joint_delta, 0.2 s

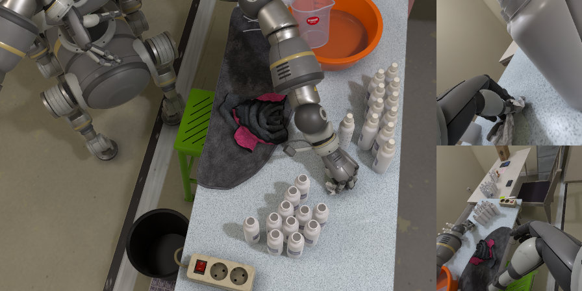R joints 154 26 -50 135 -92 104 -12, 544 33 347, 17 82 -55, 76 -46 -46, 81, tips 13 -10 103, 18 89 104, 3 90 105, -11 90 102, -24 88 86. L joints -36 144 56 54 73 -26 50, 975 344 13, 22 4 -98, -97 -14 -22, 0, tips 11 -39 105, 20 -42 105, 1 -41 106, -11 -38 102, -23 -40 92. Torso joints 35. Camera 1288 -39 1234, -42 14 -90, 48 87 -9

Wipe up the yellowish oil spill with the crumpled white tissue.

R500501500500500500499500 L511499490541440487574500t504477489i496515493m502508496r500500500l500500500
